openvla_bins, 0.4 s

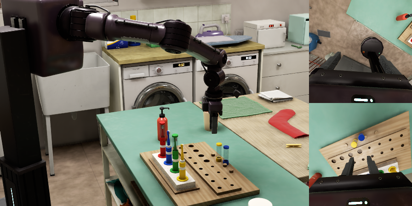R 233 101 1649, 2 95 32, 4 32 -95, 36. L -374 -360 1955, 3 95 32, 69 21 -69, 110. Base. Camera 809, -3 -95 -32

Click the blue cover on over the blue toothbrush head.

166 163 135 129 155 135 83 128 128 128 128 128 128 255 128 128 128
